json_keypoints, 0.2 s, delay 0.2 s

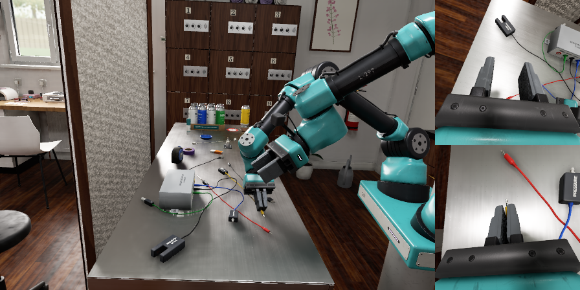R 591 179 22, -19 76 -62, 97 25 1, 4. L 608 346 208, 77 25 -59, 33 -94 2, 40. Camera 639 1025 479, 11 -95 -30, -99 -13 4
{"right": {"points": [613.8, 87.4, 96.5, 578.9, 175.9, 22.3, 602.6, 182.0, 22.5]}, "left": {"points": [516.4, 316.0, 278.9, 618.2, 318.3, 208.7, 598.7, 374.7, 207.6]}}

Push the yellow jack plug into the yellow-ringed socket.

{"right": {"points": [614.4, 84.4, 108.5, 582.6, 173.7, 34.3, 602.0, 178.5, 34.5]}, "left": {"points": [516.4, 316.1, 278.9, 618.1, 318.4, 208.7, 598.6, 374.7, 207.6]}}
